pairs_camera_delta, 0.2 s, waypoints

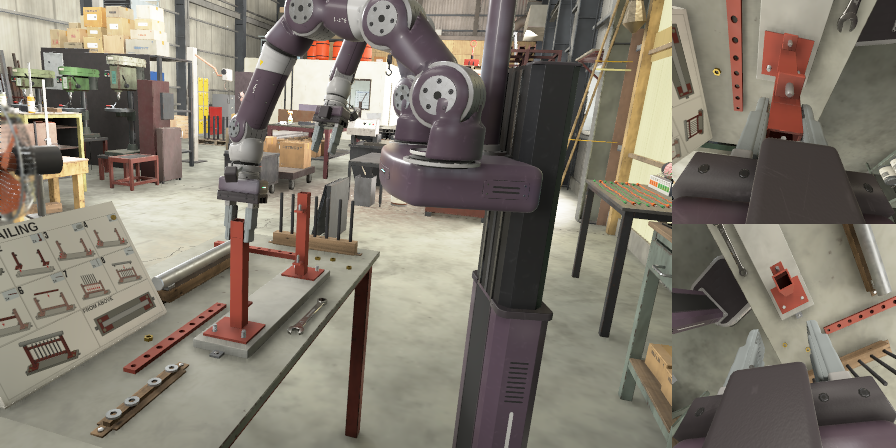R -36 -220 1435, -24 97 -5, -83 -18 53, 50. L -207 24 1058, -10 99 11, 95 12 -28, 34. Base. Camera 527, 5 -97 -24

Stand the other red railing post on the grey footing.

R: position x=+1 y=+0 z=+0 | L: position x=+0 y=-3 z=-1 rotation rx=-0.1 ry=-0.1 rz=+0.0 grip=-10
